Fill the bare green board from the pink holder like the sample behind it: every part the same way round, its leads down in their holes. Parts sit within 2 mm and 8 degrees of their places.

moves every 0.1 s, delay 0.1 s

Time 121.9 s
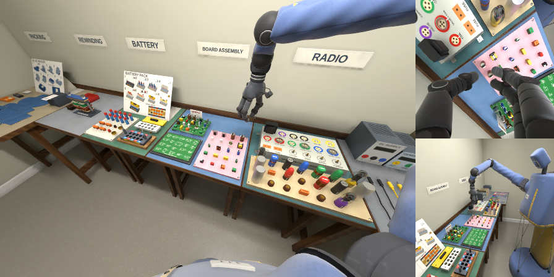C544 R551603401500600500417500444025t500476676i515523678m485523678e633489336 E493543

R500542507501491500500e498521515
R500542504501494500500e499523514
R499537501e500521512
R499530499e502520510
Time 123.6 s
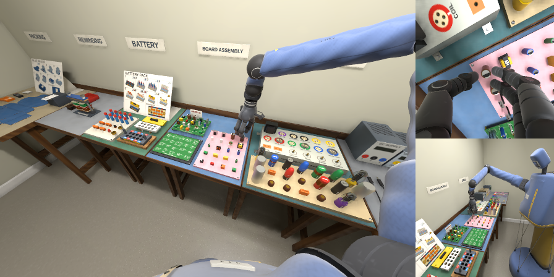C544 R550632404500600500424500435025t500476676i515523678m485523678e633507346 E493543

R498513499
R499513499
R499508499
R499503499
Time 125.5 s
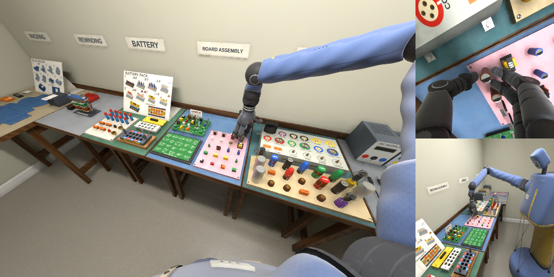C544 R550638404500600500424500435021t500478676i515521678m485521678e633511348 E493543

Rt500505500i500495500m500495500
Rt500499500i500499500m500495500
Rt500501499i500498499m500499499
R500499499t500504499i500497499m500498499
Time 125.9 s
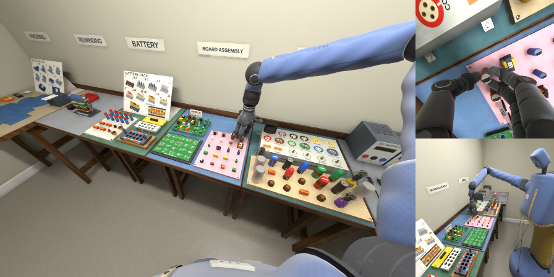C544 R550637404500600500424500435016t500479677i515518679m485517679e633510348 E493543

Rt500505499m500499499
hold
R499497499t500503499
R498487499
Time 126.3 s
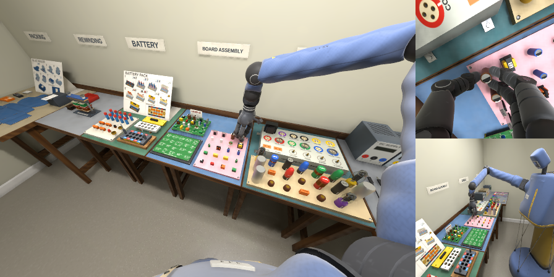C544 R550638404500600500424500435015t500480677i515518678m485518678e633510348 E493543

R495476499i500497499e498488497
R484467500e490482500
R471465502e480481506
R455476503e467487516
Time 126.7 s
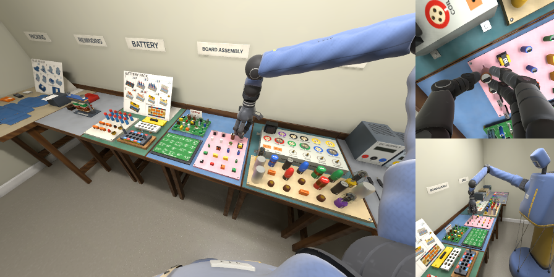C544 R545627404500600500424500435015t500480677i515518679m485518678e628503348 E493543

R443489504e457494524
R438499503e452499527
R436500504e451500525
R438501503e450503523
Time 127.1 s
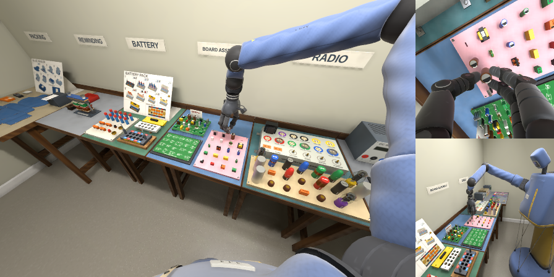C544 R521624406501600499424500435015t500480677i515518679m485518678e607501359 E493543

R438502503e449505522
R437505503e448506520
R436506503
R437508503
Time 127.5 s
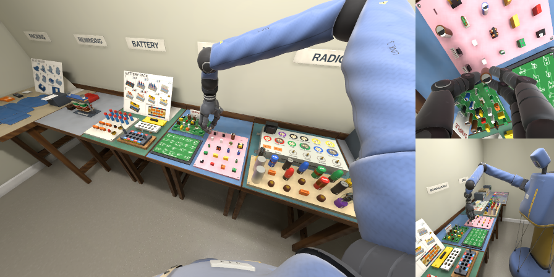C544 R494626408501600499424500435015t500480677i515518679m485518678e583502368 E493543

R437508504e445512514
R437508504e443511511
R440507503e445512508
R446506502e451513506
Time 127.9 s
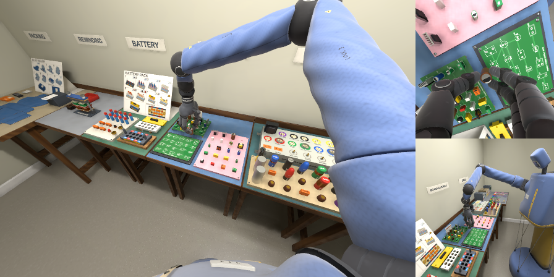C544 R467630410501600499424500435015t500480677i515518679m485518678e558507372 E493543

R454505502e457512504
R467504501501501501500
R479503500
R489502500
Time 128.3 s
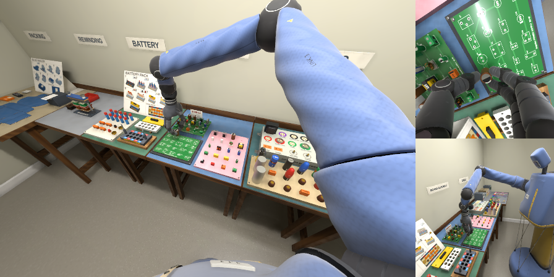C544 R450632411501600499423500436015t500480677i515518679m485518678e544510373 E493543

hold
R498500499
R499499499
hold
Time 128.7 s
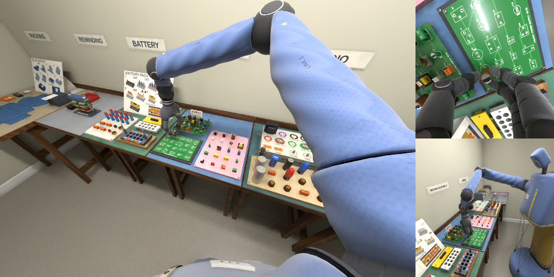C544 R448633412500600500423500436015t500480677i515518679m485518678e543511374 E493543

hold
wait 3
R500500498500501499500
R501501498500502499500
R501503498500502500500
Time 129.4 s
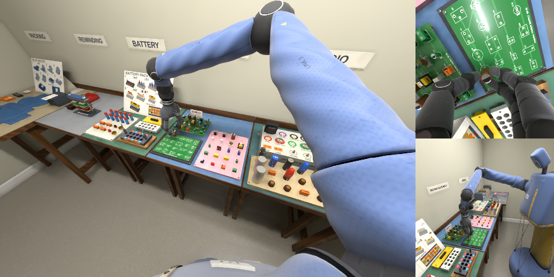C544 R448634411501600500422500437015t500480677i515518679m485518678e543511374 E493543

R501504499
R500505499
R500505499
R499504499
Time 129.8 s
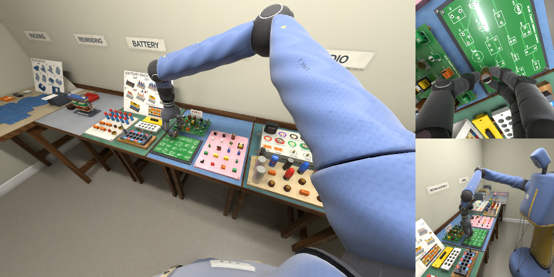C544 R448636411500600499422500438015t500480677i515518678m485518678e544513374 E493543

R499502499
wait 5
Rt500502500i500499500m500499500
Rt500499500i500499500m500499500
Rt500498500i500502500m500502500
Rt500497500i500503500m500503500
Rt500497500i500504500m500504500
